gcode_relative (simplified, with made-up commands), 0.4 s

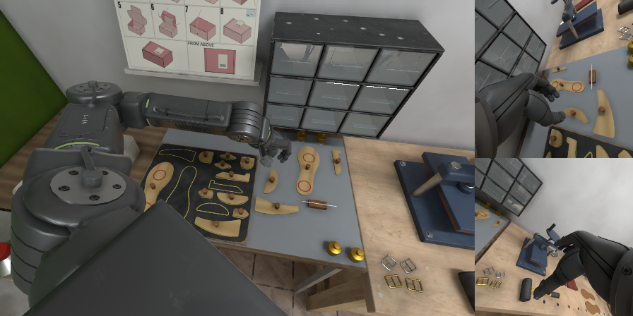R 399 -340 366, 33 9 -94, 91 24 34, 81, tips 13 -10 103, 18 89 104, 3 90 105, -11 90 102, -24 88 86. L 451 199 213, 0 0 -100, -94 34 0, 28, tips 12 -19 104, 20 -59 105, 5 -60 105, -8 -34 55, -18 -33 50. Base. Head 40 52. Camera 110 48 687, 47 40 -79, 64 -77 0

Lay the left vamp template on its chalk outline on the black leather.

T2 G91 G1 X-3.4 Y-10.7 Z-27.4 A0.0 B0.0 C-10.5 S29.7
T2 M100 (thumb) 0.1 1.1 0.0
